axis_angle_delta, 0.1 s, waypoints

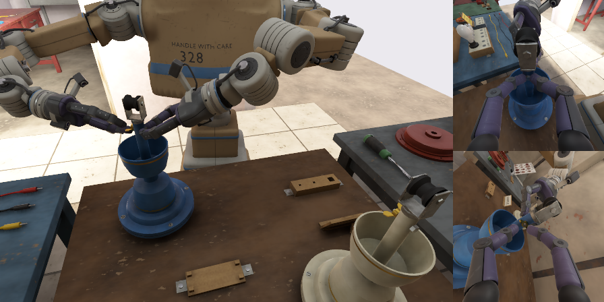R 439 -187 991, 25 96 -15, 59 -3 81, 13, tips 0 -25 146, 0 4 145. L 447 -130 986, -17 -86 -49, -98 19 0, 5, tips 0 10 146, 0 -11 146. Base. Camera 889 9 1263, -79 3 -61, 4 100 1

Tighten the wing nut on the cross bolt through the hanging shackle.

right position: 0.6 1.4 0.0; rotation: 0.37 0.92 -0.09 5.1; gripper: 1.3; index: 0.0 0.0 0.0
left position: 0.1 0.0 0.0; rotation: -0.16 0.24 -0.96 1.0; gripper: 0.0; thumb: 0.0 -1.0 -0.4; index: 0.0 1.8 -0.9
base: 0.0 0.0 0.0
